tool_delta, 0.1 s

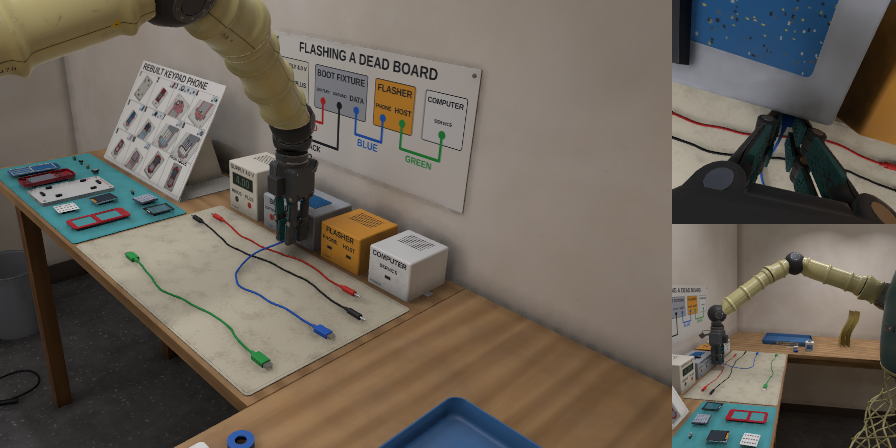R -71 525 1112, 0 100 1, 68 0 -73, 15. Camera 1371, 2 41 91, 100 -4 0

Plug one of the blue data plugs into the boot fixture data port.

R498500499500500500519
